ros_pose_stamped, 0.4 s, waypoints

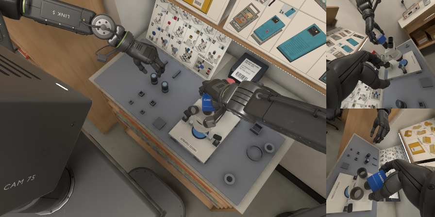R 430 -24 291, 3 -2 -100, 40 92 0, 66, tips 13 0 105, 20 78 106, 6 78 106, -9 33 55, -18 33 49. L 402 189 270, 10 -23 -97, -37 89 -26, 40, tips 13 -12 104, 20 -66 105, 5 -65 105, -8 -34 55, -18 -33 50. Base. Camera 144 -141 883, 28 32 -91, 68 -73 -5
right_pose: {position: {x: 0.4297, y: -0.0240, z: 0.2908}, orientation: {x: 0.203, y: 0.979, z: -0.004, w: 0.018}}
right_gripper: {position: 0.0658}
right_thumb: {thumb_x: 0.0131, thumb_y: 0.0000, thumb_z: 0.1047}
right_index: {index_x: 0.0203, index_y: 0.0785, index_z: 0.1057}
right_middle: {middle_x: 0.0056, middle_y: 0.0783, middle_z: 0.1056}
right_ring: {ring_x: -0.0085, ring_y: 0.0334, ring_z: 0.0552}
right_little: {little_x: -0.0178, little_y: 0.0335, little_z: 0.0491}
left_pose: {position: {x: 0.4025, y: 0.1893, z: 0.2703}, orientation: {x: -0.192, y: 0.973, z: -0.126, w: 0.027}}
left_gripper: {position: 0.0404}
left_thumb: {thumb_x: 0.0132, thumb_y: -0.0125, thumb_z: 0.1040}
left_index: {index_x: 0.0204, index_y: -0.0656, index_z: 0.1053}
left_middle: {middle_x: 0.0048, middle_y: -0.0655, middle_z: 0.1051}
left_ring: {ring_x: -0.0083, ring_y: -0.0338, ring_z: 0.0552}
left_little: {little_x: -0.0178, little_y: -0.0327, little_z: 0.0500}
base: {forward: 0.0000, left: 0.0000, turn_left: 0.000}

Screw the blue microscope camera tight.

right_pose: {position: {x: 0.4334, y: -0.0222, z: 0.2920}, orientation: {x: -0.053, y: 0.998, z: -0.004, w: 0.025}}
right_gripper: {position: 0.0661}
right_thumb: {thumb_x: 0.0131, thumb_y: 0.0001, thumb_z: 0.1047}
right_index: {index_x: 0.0204, index_y: 0.0783, index_z: 0.1057}
right_middle: {middle_x: 0.0056, middle_y: 0.0785, middle_z: 0.1056}
right_ring: {ring_x: -0.0086, ring_y: 0.0335, ring_z: 0.0546}
right_little: {little_x: -0.0180, little_y: 0.0325, little_z: 0.0505}
left_pose: {position: {x: 0.4021, y: 0.1902, z: 0.2704}, orientation: {x: -0.192, y: 0.973, z: -0.126, w: 0.027}}
left_gripper: {position: 0.0410}
left_thumb: {thumb_x: 0.0130, thumb_y: -0.0126, thumb_z: 0.1040}
left_index: {index_x: 0.0212, index_y: -0.0658, index_z: 0.1053}
left_middle: {middle_x: 0.0049, middle_y: -0.0655, middle_z: 0.1051}
left_little: {little_x: -0.0175, little_y: -0.0326, little_z: 0.0501}
base: {forward: 0.0000, left: 0.0001, turn_left: 0.000}
